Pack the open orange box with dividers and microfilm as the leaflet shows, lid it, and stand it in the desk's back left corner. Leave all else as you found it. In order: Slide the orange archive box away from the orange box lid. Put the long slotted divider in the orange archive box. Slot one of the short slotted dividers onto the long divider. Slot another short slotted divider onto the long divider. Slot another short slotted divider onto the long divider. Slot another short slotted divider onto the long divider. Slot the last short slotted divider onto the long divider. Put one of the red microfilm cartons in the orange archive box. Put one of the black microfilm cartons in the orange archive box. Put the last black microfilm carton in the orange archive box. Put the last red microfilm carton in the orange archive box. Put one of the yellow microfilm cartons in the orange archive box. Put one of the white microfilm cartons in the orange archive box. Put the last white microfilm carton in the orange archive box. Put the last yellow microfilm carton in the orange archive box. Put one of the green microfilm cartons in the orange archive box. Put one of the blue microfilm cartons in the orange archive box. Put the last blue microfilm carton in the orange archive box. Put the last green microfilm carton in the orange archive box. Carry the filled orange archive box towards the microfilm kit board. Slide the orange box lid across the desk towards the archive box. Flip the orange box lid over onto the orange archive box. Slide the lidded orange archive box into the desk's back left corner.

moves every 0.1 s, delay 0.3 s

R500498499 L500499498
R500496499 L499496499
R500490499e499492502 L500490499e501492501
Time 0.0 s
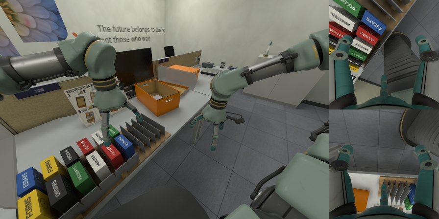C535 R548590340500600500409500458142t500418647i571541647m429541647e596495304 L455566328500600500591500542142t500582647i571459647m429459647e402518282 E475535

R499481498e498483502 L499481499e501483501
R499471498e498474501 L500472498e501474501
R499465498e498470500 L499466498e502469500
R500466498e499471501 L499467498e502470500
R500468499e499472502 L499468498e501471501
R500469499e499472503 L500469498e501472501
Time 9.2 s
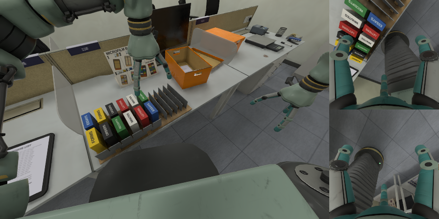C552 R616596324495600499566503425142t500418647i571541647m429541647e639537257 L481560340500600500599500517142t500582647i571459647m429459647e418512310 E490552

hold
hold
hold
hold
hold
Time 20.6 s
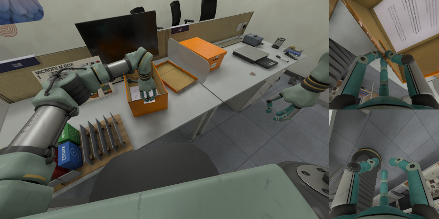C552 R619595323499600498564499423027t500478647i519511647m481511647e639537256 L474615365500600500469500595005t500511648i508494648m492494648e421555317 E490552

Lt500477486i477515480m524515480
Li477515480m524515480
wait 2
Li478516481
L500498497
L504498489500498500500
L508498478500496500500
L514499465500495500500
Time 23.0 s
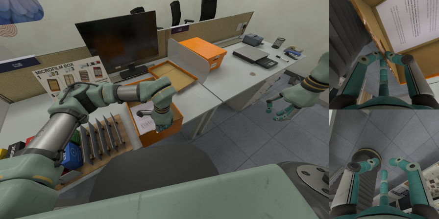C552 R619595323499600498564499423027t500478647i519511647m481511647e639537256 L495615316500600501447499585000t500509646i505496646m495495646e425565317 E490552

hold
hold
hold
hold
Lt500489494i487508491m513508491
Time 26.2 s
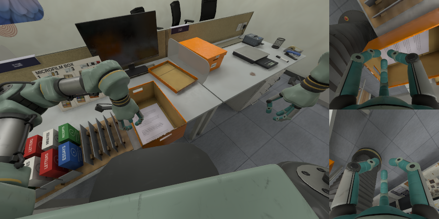C552 R619595323499600498564499423027t500478647i519511647m481511647e640537257 L459602316500600500445500583018t500517647i515491646m485491647e390556304 E490552

L424501496
L424501491500501500500
L425502484
L427502477500501500500
L430503469500501500500
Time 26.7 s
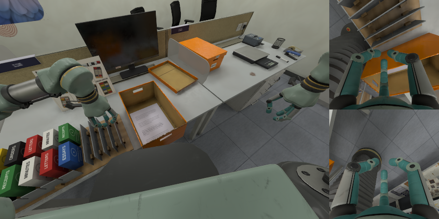C552 R619595324499600498564499423027t500478647i519511647m481511647e640538257 L430602319500600500445500584018t500517647i515491646m485491647e369552284 E490552

L434503463
L438504456500501501500
L443504450500501501500
L448504445
L452504440500501500500
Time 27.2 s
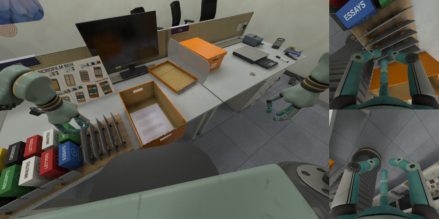C552 R619595324499600498564499423027t500478647i519511647m481511647e640538257 L403604310501600500447500584018t500517647i515491646m485491647e356550258 E490552

L456504437500501500500
L459504435500501500500
L461504434500501500500
L462504434
L462505434500501500500
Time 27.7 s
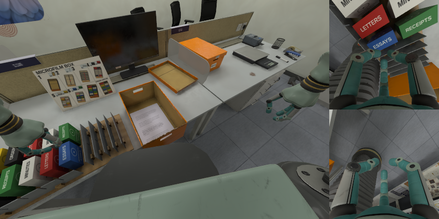C552 R619595324499600498564499423027t500478647i519511647m481511647e640538257 L383606290500600500448500585018t500517647i515491646m485491647e351548227 E490552

L462505434e527486427
L465511438e527491438
L469521446500501500500
L478529460
L486534475
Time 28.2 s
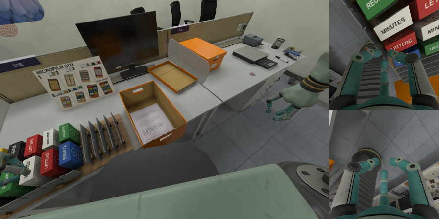C552 R619595324499600498564499423027t500478647i519511647m481511647e640538258 L368608266501600500449500586018t500517647i515491646m485491647e357543196 E490552

L493528487
L497517494
L499508497500500501500
L500502498
hold
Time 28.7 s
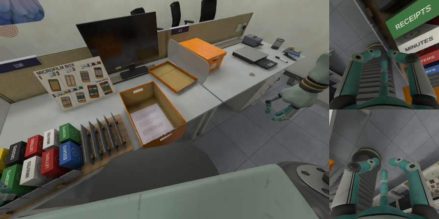C552 R619596324499600498564499423027t500478647i519511647m481511647e640538258 L359618252501600500450500586018t500517646i515491646m485491647e364543184 E490552

hold
hold
hold
hold
hold
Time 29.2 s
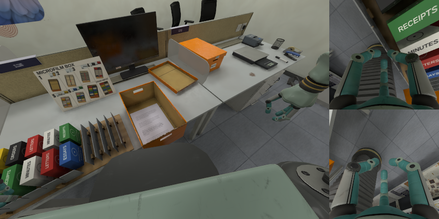C552 R619596324499600498564499423027t500478647i519511647m481511647e640538258 L359621251500600500450500586018t500517646i515491646m485491647e364543183 E490552

L501499500
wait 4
L500509499
L500519498500499500500
L500528498
L500531498
L500529499e495508509
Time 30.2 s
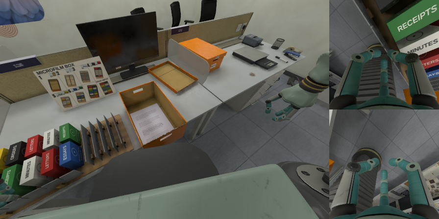C552 R619596324499600498564499423027t500478647i519511647m481511647e640538258 L359621251500600500450500586018t500517646i515491646m485491647e364543183 E490552

L500526499e496508506
L500518499e497507506
Le499505502
hold
hold
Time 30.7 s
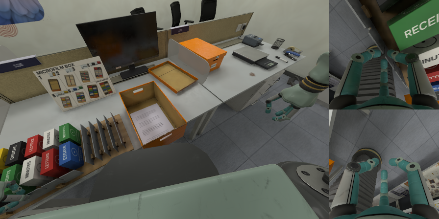C552 R619596324499600498564499423027t500478647i519511647m481511647e640538258 L359632251500600500449500586018t500517646i515491646m485491647e362545186 E490552

hold
hold
Lt500495500i496503500m505503500
hold
Lt500495500
Lt500495500i495502500m505503500
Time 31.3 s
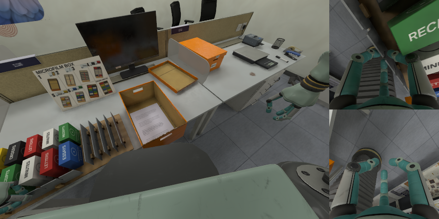C552 R619595324499600498564499423027t500478647i519511647m481511647e640538258 L359634251500600500449500586018t500517646i515491646m485491647e362545187 E490552

Lt500495500i496502500m505503500
Lt500500499i495503500m505503500
Lt500498499i499501499m502502498
Lt500492496i492505495m509506494
Lt500485493i486509490m515510489
